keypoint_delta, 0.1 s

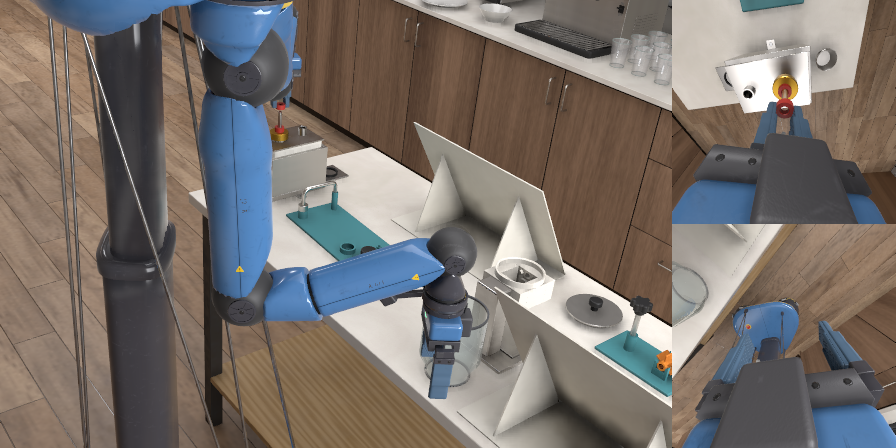R 215 874 1087, 0 100 0, 2 0 -100, 94. L -92 820 2074, 0 100 0, -96 0 -28, 22. Base. Camera 1067, 3 49 87, 100 -6 0

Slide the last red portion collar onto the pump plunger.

R500500500 L500507501520501506479501494 B500500500
